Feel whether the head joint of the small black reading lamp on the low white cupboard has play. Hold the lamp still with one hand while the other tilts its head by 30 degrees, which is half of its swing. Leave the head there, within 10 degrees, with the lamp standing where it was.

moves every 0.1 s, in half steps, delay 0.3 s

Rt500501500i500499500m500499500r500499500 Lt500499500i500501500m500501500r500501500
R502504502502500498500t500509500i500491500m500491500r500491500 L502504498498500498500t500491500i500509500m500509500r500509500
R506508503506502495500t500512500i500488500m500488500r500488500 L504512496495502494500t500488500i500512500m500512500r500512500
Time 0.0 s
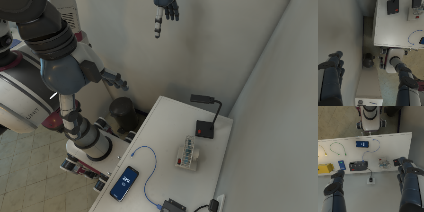C555 R455569300500600500545500590126t500425645i523574647m500574647r477574647e381526275 L495586415500600500455500411126t500576645i523426647m500426647r477426647e427525375

R513518509511504493500t500511499i500489499m500489499r500489499 L507526489493504491500t500489500i500511500m500511500r500511500
R519528512517506488500t500508499i500490499m500490499r500490499 L512540483486506483500t500491500i500511500m500511500r500511500
R528542519522506482500t500507500i500489500m500489500r500489500 L520558474482506478500t500493500i500511500m500511500r500511500
R537554525526508477500t500506500i500488500m500488500r500488500 L525572467479508474500t500494500i500511500m500511500r500511500
R543562530528508477500t500507500i500488500m500488500r500488500 L530582463477508472500t500494500i500511500m500511500r500511500
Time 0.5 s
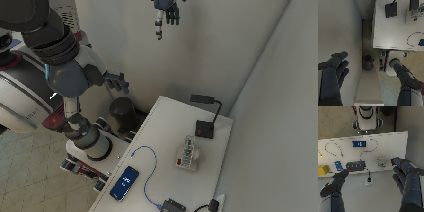C555 R457572301504600505546494589107t500437645i523561647m500561647r477561647e381527273 L497590414505600496454499411108t500564645i523439647m500439647r477439647e426524375

R545564532530508477500t500507500i500488500m500488500r500488500 L532586461475508470500t500493499i500511500m500511500r500511500e506490542
R545562532530510475500t500508499i500488500m500488500r500488500 L532586461475510470500t500492499i500511500m500511500r500511500
R545562530530510475500t500509499i500488500m500488500r500488500 L532584459477510470500t500491500i500511500m500511500r500511500
R545562532530508475500t500510500i500489500m500489500r500489500 L532584457477508470500t500491500i500512500m500512500r500512500
R546564534530508475500t500511500i500495500m500495500r500495500 L534586456475508468500t500490500i500505500m500505500r500505500
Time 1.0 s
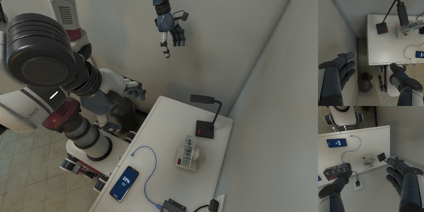C555 R468587309523593527548465580081t500445645i523544647m500544647r477544647e381530264 L504610404527593475446493416082t500555645i523455647m500455647r477455647e425522382

R548564533530510475500t500511500i500496500m500496500r500496500 L536584456475510468500t500490500i500505500m500505500r500505500e555530653
R548562535530510475500t500511500 L536582454475510470500t500490500i500503500m500503500r500503500e569554632
R548562533530508475500t500501500i500499500m500499500r500499500 L537582452477508472500t500489500e579574607
R549562531530508475500t500508499i500494499m500494499r500494499 L537582450477508470500t500493499i500506499m500506499r500506499e588588576
R550562533530510475500t500504500i500499500m500499500r500499500 L541578450475508470500t500497500i500501500m500501500r500501500
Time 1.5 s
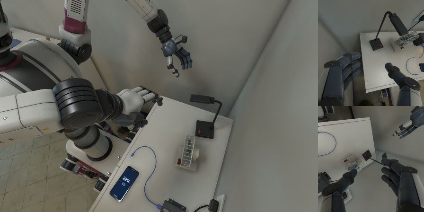C555 R480603318545576546543436563056t500459645i523532647m500532647r477532647e385538255 L514631392546576453437491423058t500542645i523466647m500466647r477466647e436524411

R550562537530510475500t500505500 L543576451475508468500t500493498i500503499m500503499r500503499
R550560537530508475500t500507499i500498500m500498500r500498500 L545576449475508468500t500498500i500498500m500498500r500498500e587622524
R552558539530508475500t500502500i500501500m500501500r500501500 L547574445477508468500e578628516
R552554539530510475500 L547566445475508470500i500498500m500498500
R548550537530510475500 L545558447475508470500r500499500
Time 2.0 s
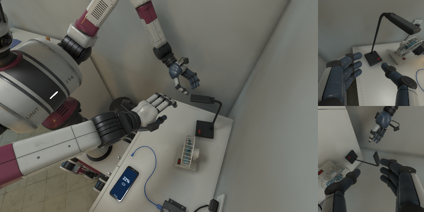C555 R493618327563551559531414541046t500466645i523530646m500530646r477530646e397553251 L524651378557551436429492430044t500533645i523471646m500471646r477471646e458546427

R541542532528508477500 L540548454477508472500
R533534529526506479500 L532536463479508474500
R524522520520506482500 L523524472484506479500
R515514513513506489500 L514514482488504485500
R509506505507502493500 L507506491
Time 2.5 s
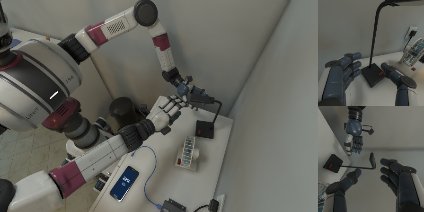C555 R506629337575521563515402516045t500468645i523530646m500530646r477530646e410582249 L535666364561522424422497437046t500533645i523469646m500469646r477469646e474577427

R502504504 L502504498
L500502498
hold
hold
R507500505 L505500493t500499500
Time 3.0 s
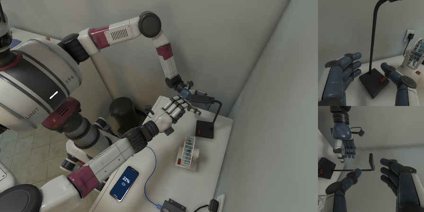C555 R509632339577510563508401507045t500468645i523530646m500530646r477530646e413597249 L538669361560511421421500439046t500533645i523469646m500469646r477469646e477589424

R515500511 L513500485t500495499i500502500m500502500r500502500
R528502521 L523500472t500497500i500503500m500503500r500503500
R539502530 L530502461t500495500i500505500m500505500r500505500
R541502532t500504500i500498500m500498500r500498500 L532504457t500496500i500505500m500505500r500505500
R539502528t500503500i500497500m500497500r500497500 L530504459t500496500i500505500m500505500r500505500
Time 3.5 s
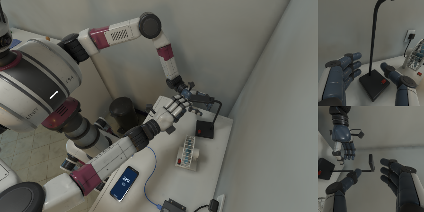C555 R510632340577510563508401507045t500468645i523530646m500530646r477530646e413598250 L539668359561511421421500439045t500532645i523469646m500469646r477469646e478589423

R531504525500502498500t500505500i500495500m500495500r500495500 L525502467t500496500i500504500m500504500r500505500
R524502520i500498500m500498500r500498500 L520502474t500496500i500504500m500504500r500505500
R516504515i500498500m500498500r500498500 L512500483t500496500i500504500m500504500r500505500
R511502507t500504500i500496500m500496500r500496500 L507502489t500496500i500504500m500504500r500505500
Rt500504500 Lt500496500i500504500m500504500r500505500
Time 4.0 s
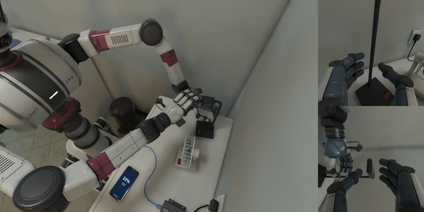C555 R521633349577510562507400507038t500471645i523527646m500527646r477527646e419602260 L547669349560511421421500439032t500526645i523476646m500476646r477477646e479593415

Rt500504500i500496500m500496500r500496500 L502500500t500496500i500504500m500504500r500505500
Rt500504500i500496500m500496500r500496500 Lt500496500i500504500m500504500r500505500
Rt500504500i500496500m500496500r500496500 Lt500496500i500504500m500504500r500505500
Rt500504500i500496500m500496500r500496500 Lt500496500i500504500m500504500r500505500
Rt500504500i500496500m500496500r500496500 Lt500496500i500504500m500504500r500505500
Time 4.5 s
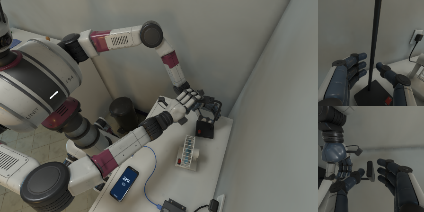C555 R522633350578510562507400507029t500476645i523523646m500523646r477523646e420604263 L549669347561511421421500439021t500520645i523482646m500482646r477484646e480594413

Rt500504500i500496500m500496500r500496500 Lt500496500i500504500m500504500r500505500
Rt500504500i500496500m500496500r500496500 Lt500496500i500504500m500504500r500505500
Rt500504500i500496500m500496500r500496500 Lt500501500i500504500m500504500r500501500
Rt500504500i500496500m500496500r500496500 Li500504500m500504500
Rt500504500i500496500m500496500r500496500 Li500505500m500505500r500500499
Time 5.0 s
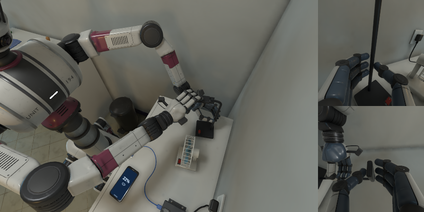C555 R522633350578510562507400507018t500481645i523517646m500517646r477517646e420604263 L549669347561511421421500439010t500516645i523487646m500487646r477490647e480594413

Rt500504500i500496500m500496500r500496500 Li500505500m500505500
Rt500499500i500495500m500495500r500495500 Lt500499500i500501500m500501500r500501500
Rt500503499i500499500m500499500r500499500 Lt500492497i500502498m500503498r500504498
Rt500510496i500496498m500496498r500496498 Lt500485494i500505497m500505497r500507497
R502500502500500502500t500517493i500494497m500494497r500494497 Lt500483493i500508496m500508496r500509497
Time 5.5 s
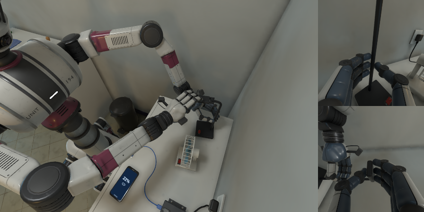C555 R522633350578510562507400507010t500485645i523513647m500512647r477512647e420604263 L549669347561511421421500439008t500517645i523492647m500492647r477491646e480594413

R502498502502500504500t500517492i500492496m500492496r500493496 Lr500508497
R500494500505500508500i500491497m500491497r500492497 Lm500509496
R500490498507500511500 Li500508496
R502484500510500515500 L500500500
R502482500512500519500
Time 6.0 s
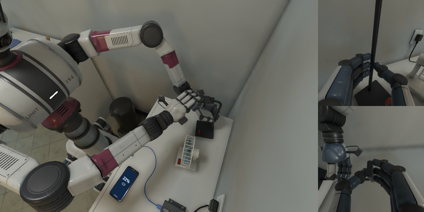C555 R523633350578510562508401506007t500486644i523512646m500511646r477511646e420604264 L549669347561511421421500439005t500514644i523492646m500492646r477492646e480594413

R504482500512500521500
R504482498512502521500
R504482500512502521500
R506482499512502521500
R506484499510502519500
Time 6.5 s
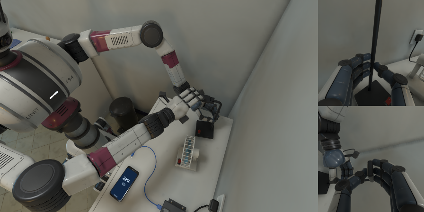C555 R523629350576516563524403496007t500487644i523512647m500511647r477511646e420599263 L549669347561511421421500439005t500514644i523492646m500492646r477492646e480594413

R506486497508502515500
R504490500507502511500
R502494500505502508500t500514494i500490496m500490496r500491497
R502496500
hold
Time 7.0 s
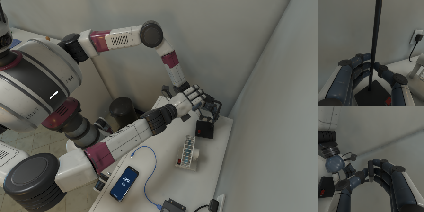C555 R524625350574523564539409487007t500487644i523512647m500512647r477511646e420593265 L549669347561511421421500439005t500514644i523492646m500492646r477492646e480594413

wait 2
Rt500507497i500495498m500495498r500496498
Rt500501500i500499500m500499500r500500501
Rt500498500i500502500m500502500r500502500
Rt500497500i500503500m500503500r500503500
Rt500496499i500504499m500504499r500504499
Rt500493500i500507500m500508500r500508500
Rt500493501i500506500m500506500
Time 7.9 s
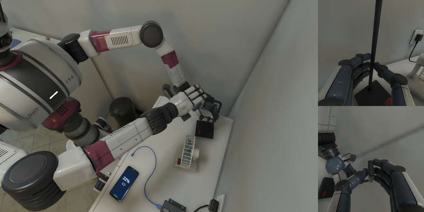C555 R525624349573524564542411485009t500486644i523513648m500513647r477512647e421591266 L549669347561511421421500439005t500514644i523492646m500492646r477492646e480594413

Rt500496501i500504500
hold
hold
R498500498t500492501i500508500m500508500r500508500 Lt500493497i500504498m500504498r500504498
R496500496t500483501i500516500m500516500r500516500 Lt500499500i500501500m500501500r500501500
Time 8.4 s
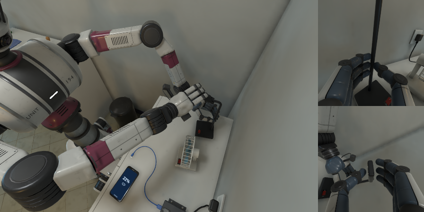C555 R525624349573524564542410485023t500479644i523520647m500520647r477520647e421591266 L549669347561511421421500439005t500514644i523492646m500492646r477492646e480594413

R493496493t500480500i500519499m500519499r500519499 Lt500502500i500499500m500498500r500498500
R489494489i500514499 Lt500503500i500497500m500497500r500497500
R482492486 Lt500500499i500499500m500499500r500499500
R478490480i500503500r500503500 Lt500501500i500498500m500498500r500498500
R471490475m500502500 L498500502t500508500i500490500m500489500r500490500
R465488469 L495500507t500518500i500482500m500482500r500482500
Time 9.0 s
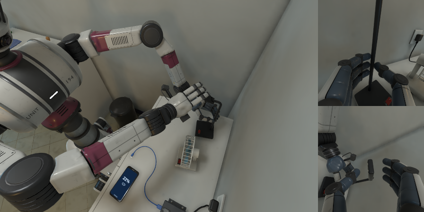C555 R523624348573524564542410485058t500462645i523538647m500538646r477538647e420590264 L549669347561511421421500439009t500517645i523491646m500490647r477491646e480594413

R460486466 L488498517t500525500i500474500m500474500r500474500
R458484464 L479496528t500521500i500478500m500478500r500478500
R458486462 L468494541t500512500i500485500r500484500e495482531
R456486462 L461492552e492476539
R456488464e481488474 L452492561t500502500m500497500e489478547
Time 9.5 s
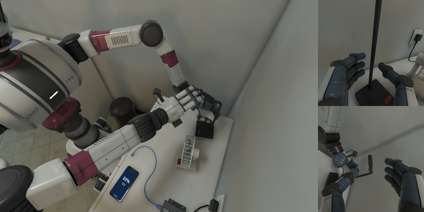C555 R516621342574523563542410485065t500458645i523541646m500541646r477541647e414584255 L548669348561511421421500439031t500526645i523479646m500478647r477479646e479593414

R458488466 L446490568i500498500e484478558
R463492472 L448492565e483478552
R472490477 L457492554e484482544
R480496482 L470494541
R489498487 L480498526
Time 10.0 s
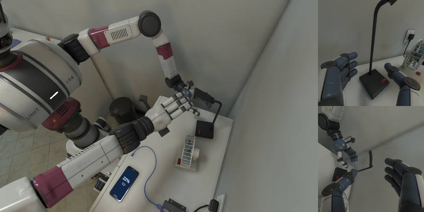C555 R504618331574524563542410485066t500458645i523541647m500541646r477541647e405578244 L537668363561511422421500439065t500542645i523460646m500460647r477459646e477587426

R493500495 L489498515
hold
hold
hold
hold
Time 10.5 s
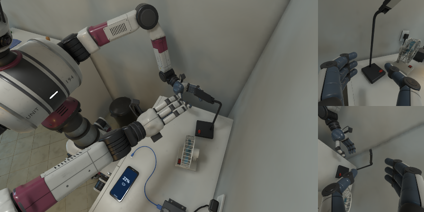C555 R499616327573524564542410485066t500458645i523541647m500541646r477541647e401576239 L529666372561511421421500439065t500542645i523459646m500459647r477459646e474584433

hold
hold
hold
hold
hold
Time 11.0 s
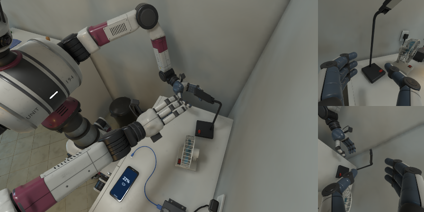C555 R499616327573524564542410485066t500458645i523541647m500541646r477541647e401576239 L529666372561511421421500439065t500542645i523459646m500459647r477459646e474584434

hold
hold
hold
hold
hold
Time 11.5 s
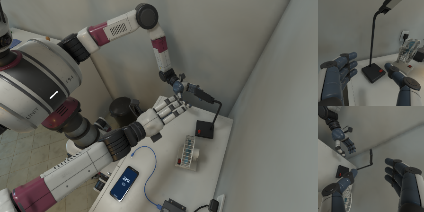C555 R499616327573524564542410485066t500458645i523541647m500541646r477541647e401576239 L529666372561511421421500439065t500542645i523459646m500459647r477459646e474584434

done
